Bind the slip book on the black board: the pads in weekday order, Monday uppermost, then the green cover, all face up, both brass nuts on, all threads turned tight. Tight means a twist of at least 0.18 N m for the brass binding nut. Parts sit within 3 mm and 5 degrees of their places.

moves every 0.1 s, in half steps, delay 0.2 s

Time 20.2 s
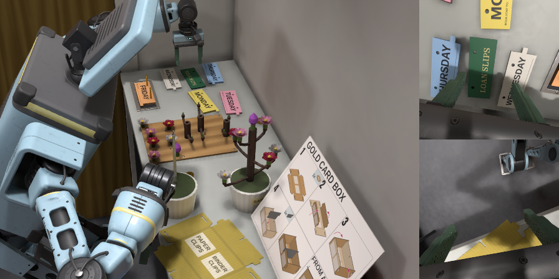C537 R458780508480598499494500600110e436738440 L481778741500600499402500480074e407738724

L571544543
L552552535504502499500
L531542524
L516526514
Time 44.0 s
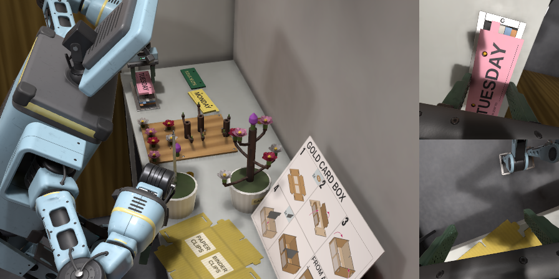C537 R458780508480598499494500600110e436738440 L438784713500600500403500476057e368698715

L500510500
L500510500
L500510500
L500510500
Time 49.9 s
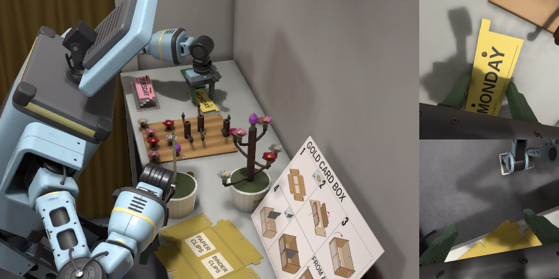C537 R458780508480598499494500600110e436738440 L493796702500600500408500460057e418747721

L482420502500504500500
L451430508500506500500
L422452514500508500500
L405478518500510500500
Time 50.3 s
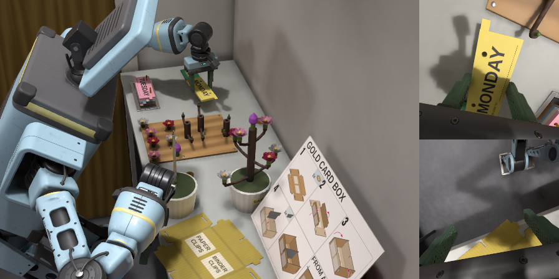C537 R458780508480598499494500600110e436738440 L488780703500600500407500463057e415741723

L395494519500510500500
L393500519500508502500e384366494
L393500521500508502500e390376476
L393500521498508500500
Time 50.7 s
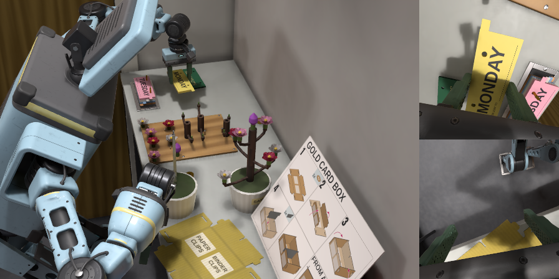C537 R458780508480598499494500600110e436738440 L469778706501600501405501468057e397724726

L397502521498508500500
L403506520500508500500
L424512515
L455518508500502502500
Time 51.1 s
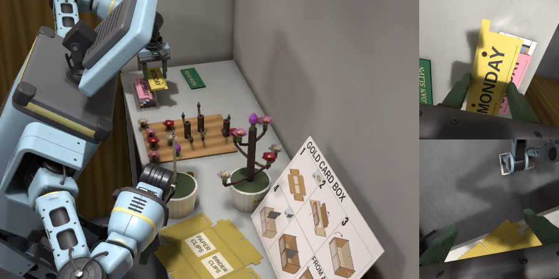C537 R458780508480598499494500600110e436738440 L447778711501600500403501474057e375701719

L481518506500502502500
hold
hold
hold
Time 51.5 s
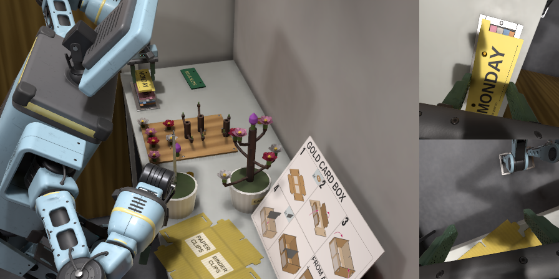C537 R458780508480598499494500600110e436738440 L438781713500600500403500476057e367695713

L500502500
L500506502
L500508502
L500510500
L500510500
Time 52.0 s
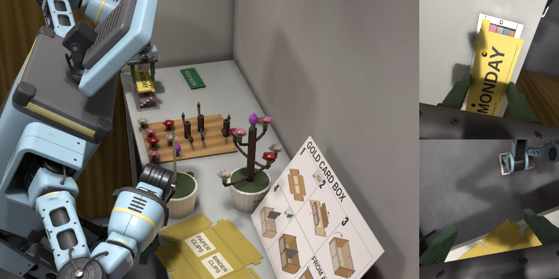C537 R458780508480598499494500600110e436738440 L438782713500600500403500476057e368695714

L500510500
L500510500
L500512500
L500512500
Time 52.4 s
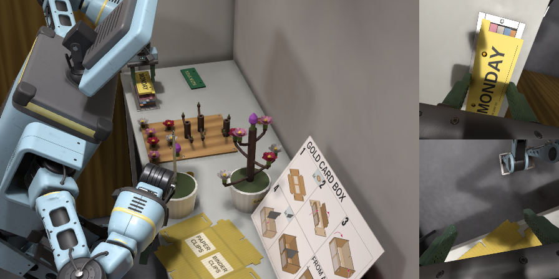C537 R458780508480598499494500600110e436738440 L438784713500600500403500476057e368695714

L500510500
L500510500
L500510500
L500506500
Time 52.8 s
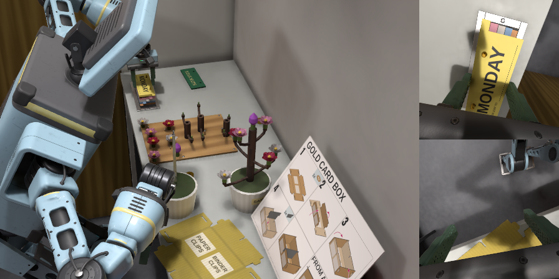C537 R458780508480598499494500600110e436738440 L438787713500600500403500476057e369696715

L500502500
L500500500
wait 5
L500500500502500500517
hold
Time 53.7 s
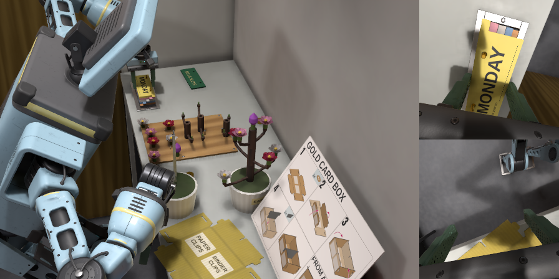C537 R458780508480598499494500600110e436738440 L438788713500600500403500476057e370696715

hold
hold
L500494500
L500484500
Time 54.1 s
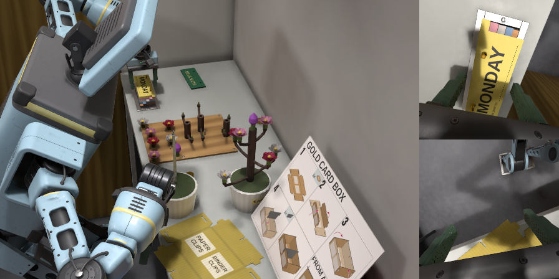C537 R458780508480598499494500600110e436738440 L438788713500600501403500476074e370696715

L507466505
L519450512
L539456527498498500500
L563478544498496500500
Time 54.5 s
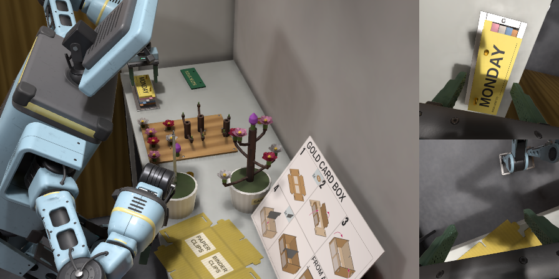C537 R458780508480598499494500600110e436738440 L439783714500600501403500476074e369695714

L580496554500494500500
L585500559500494500500
L583500559500496500500e568574535
L583500559500496500500
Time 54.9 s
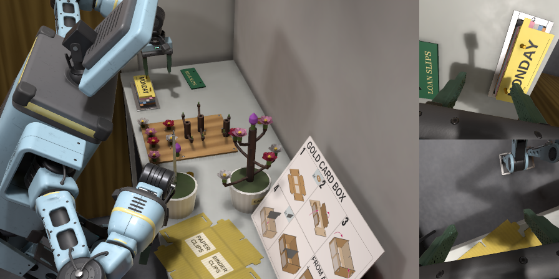C537 R458780508480598499494500600110e436738440 L453778723500600500404500473074e377700719

L584506557502494498500
L582516557502494498500
L570534551502496500500
L556552539
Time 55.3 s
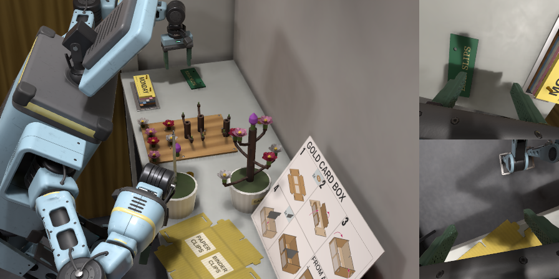C537 R458780508480598499494500600110e436738440 L471779735500600500405500470074e392718725

L537552527
L522538517502500498500
L511520509
L504508502
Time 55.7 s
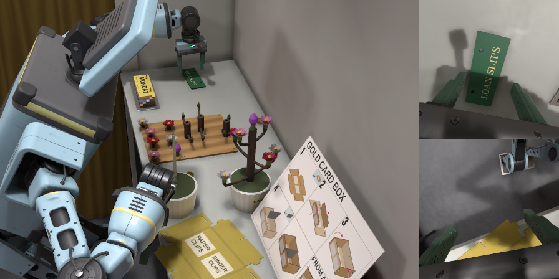C537 R458780508480598499494500600110e436738440 L482789743500600500405500468074e407737725

L502502500
hold
hold
L500506500
L500514500
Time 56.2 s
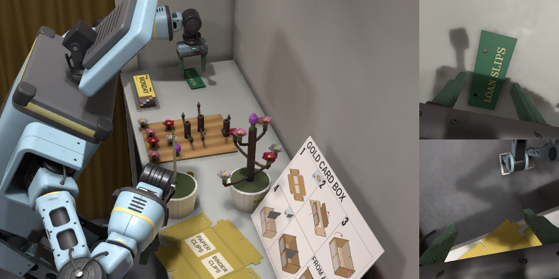C537 R458780508480598499494500600110e436738440 L483790743500600500405500468074e408737724

L500524500
L500528502
L500526502
L500518500
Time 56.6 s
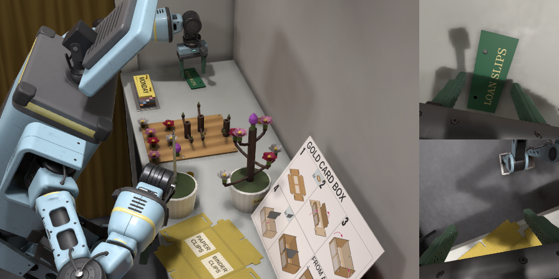C537 R458780508480598499494500600110e436738440 L483793743500600500405500468074e408738724

hold
hold
L500500500
hold
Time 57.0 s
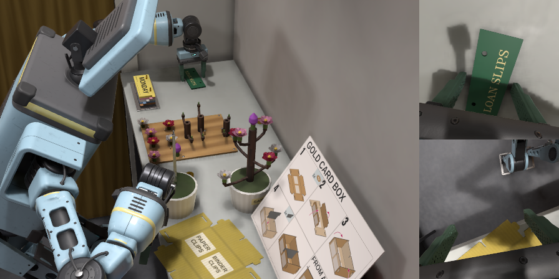C537 R458780508480598499494500600110e436738440 L483797743500600500405500468074e408739724

L500502500500500500478
hold
L500500500
hold
L500498500
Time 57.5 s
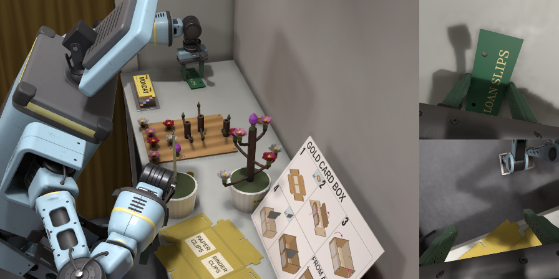C537 R458780508480598499494500600110e436738440 L483797743500600500405500468057e408739724

L500488500500500500495
L498476498
L485462488
L469450478
L450444466500502500500
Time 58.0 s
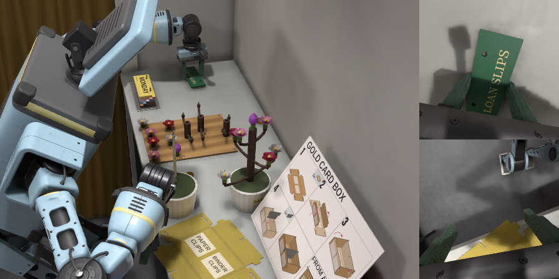C537 R458780508480598499494500600110e436738440 L483795743500600500405500468057e407738724

L437446454500504500500
L430452449498504500500e430400493
L428458449498504502500e432406483
L424472446498504502500e433412475
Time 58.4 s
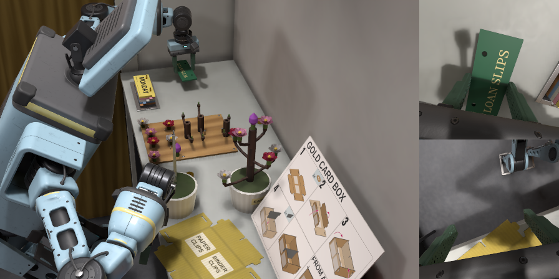C537 R458780508480598499494500600110e436738440 L473784736501600501405501470057e396722726

L420486444498506502500e435422470
L420492444
L420500444500504500500
L426508448500504500500
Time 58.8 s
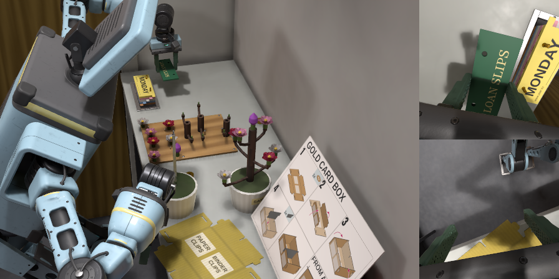C537 R458780508480598499494500600110e436738440 L457778725500600501404500473057e382703721

L439512458498504500500
L459516473
L480518485
L493512495
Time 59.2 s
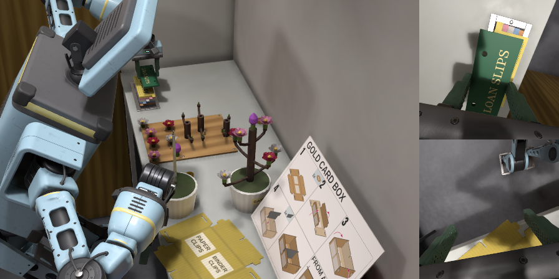C537 R458780508480598499494500600110e436738440 L441779714501600500403501476057e370693713

hold
L500500500
hold
hold
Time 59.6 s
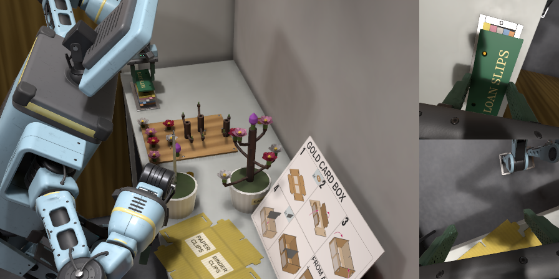C537 R458780508480598499494500600110e436738440 L438781713500600500403500476057e368692713

L500504502
L500508504
L500508502
L502508500502500500500
L502510500
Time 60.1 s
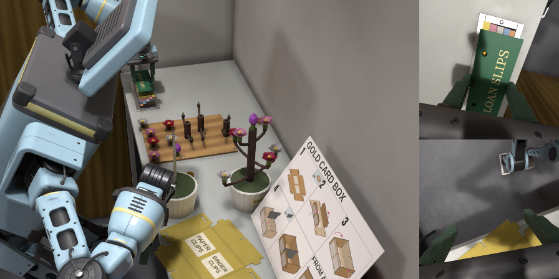C537 R458780508480598499494500600110e436738440 L438782713500600500403500476057e369692713

L500510500
L500510500
L500510500
L500510500
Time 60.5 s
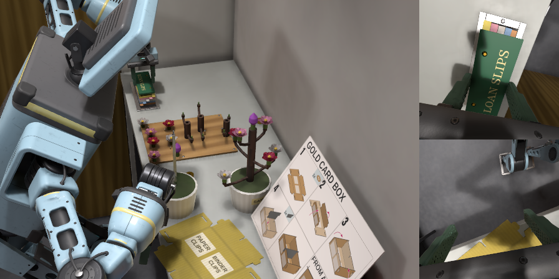C537 R458780508480598499494500600110e436738440 L438784713500600500403500476057e370693713

L500500500
hold
hold
hold
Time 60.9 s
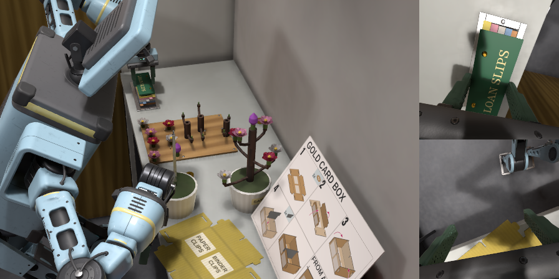C537 R458780508480598499494500600110e436738440 L439785713501600500403501476057e370693714

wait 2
L498500502
hold
L498498502
L498500500
L498504500
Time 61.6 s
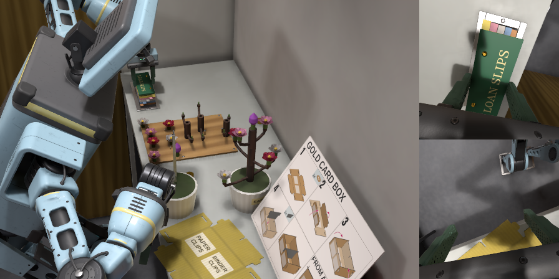C537 R458780508480598499494500600110e436738440 L438785713500600500403500476057e370693714

L500508500
L500510500
L500500500
hold
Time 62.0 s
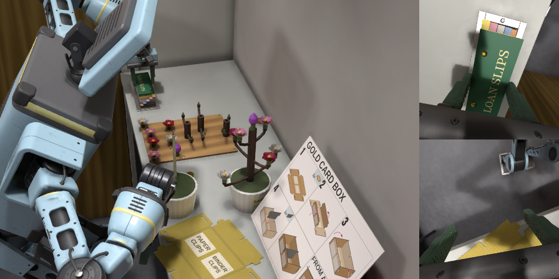C537 R458780508480598499494500600110e436738440 L438785713501600500403501476057e370693713

hold
hold
hold
hold
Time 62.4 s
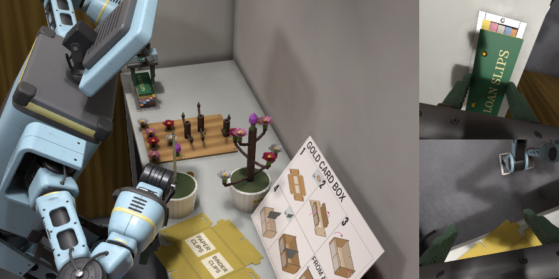C537 R458780508480598499494500600110e436738440 L438785713500600500403500476057e370693713

hold
L500498498
hold
L500502500
L500506500
L500508500
L500506500
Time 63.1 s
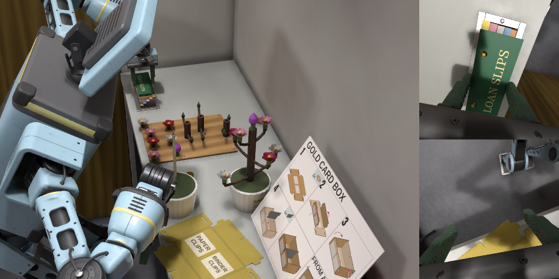C537 R458780508480598499494500600110e436738440 L438785713500600501403500476057e370693713

hold
L500500500
hold
hold
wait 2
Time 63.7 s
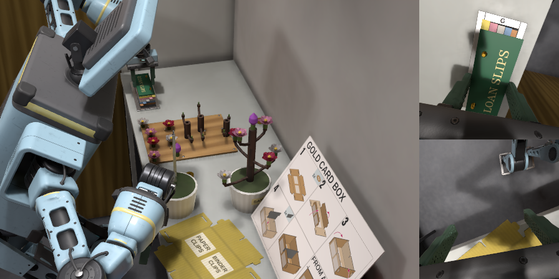C537 R458780508480598499494500600110e436738440 L438786713500600500403500476057e370693714

hold
L500500500500500500526
hold
hold
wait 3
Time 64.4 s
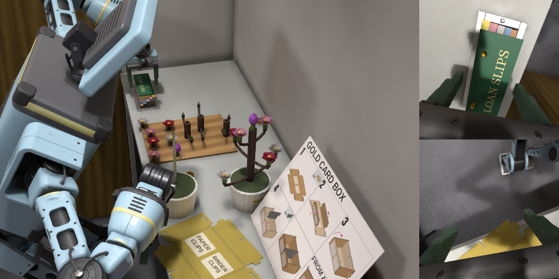C537 R458780508480598499494500600110e436738440 L438786713500600500403500476083e370693714

L500492500
L500480500
L511468493
L532458484
L560464473
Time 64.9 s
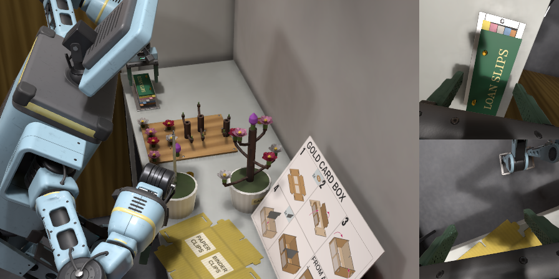C537 R458780508480598499494500600110e436738440 L438783713500600500403500476083e370692713

L583482462
L596496456e587576549
L600502454e593606550
L594502457
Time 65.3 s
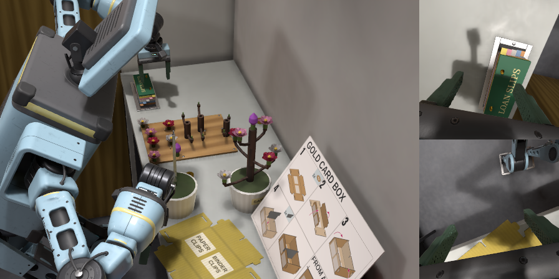C537 R458780508480598499494500600110e436738440 L452777706500600500403500476083e377696717

L581502462
L575502465e592650505
L581502464498500500500e604630487
L594500457e621596471
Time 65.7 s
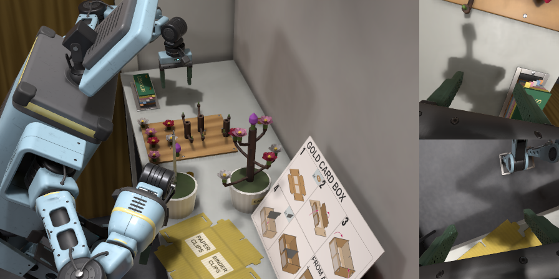C537 R458780508480598499494500600110e436738440 L471777697500600500403500476083e397723726

L599502452e622556463
L599502452e610524461
L598500454500500500500e602496460
L598500454e596486458
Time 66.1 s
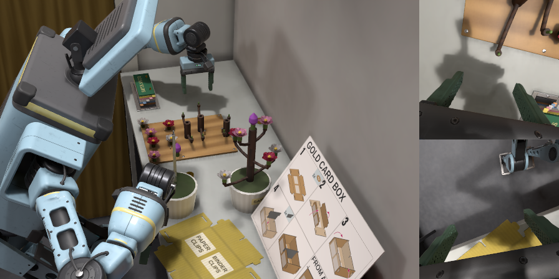C537 R458780508480598499494500600110e436738440 L491777688500600500403500476083e421744720

L600500454e591480453
L600504454e588488444
L598508456e582494438
L596518456e579498431
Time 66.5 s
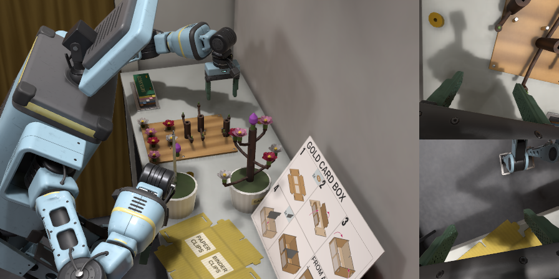C537 R458780508480598499494500600110e436738440 L512777678499600500403499476083e442742711

L583534462
L566554470
L543554481
L523542491
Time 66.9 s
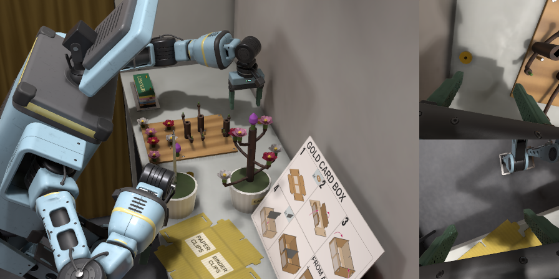C537 R458780508480598499494500600110e436738440 L531782669499600500403499476083e459741696

L510524497
hold
L500502500
hold
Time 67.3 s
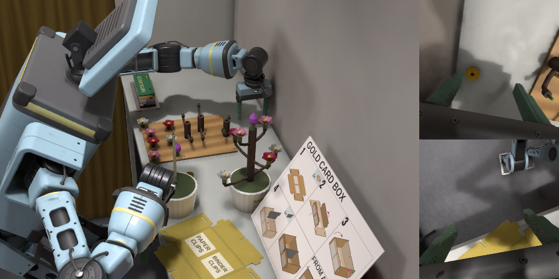C537 R458780508480598499494500600110e436738440 L536789667500600500403500476083e463744690

L500502500
L502506502
L505512505
L506522503
L506530503
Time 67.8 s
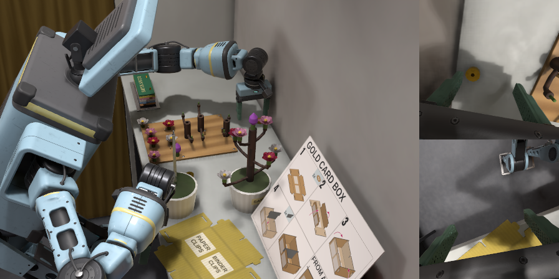C537 R458780508480598499494500600110e436738440 L536790667500600500403500476083e463744690

L502530502
L500522500
L500510500
hold
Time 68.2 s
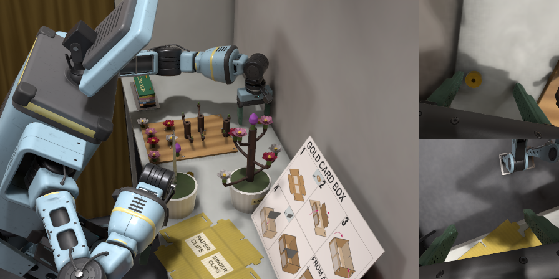C537 R458780508480598499494500600110e436738440 L537795667500600500403500476083e463747689

hold
L500500500500500500460
L500500500500500500460
L500500500500500500460
L500500500500500500460
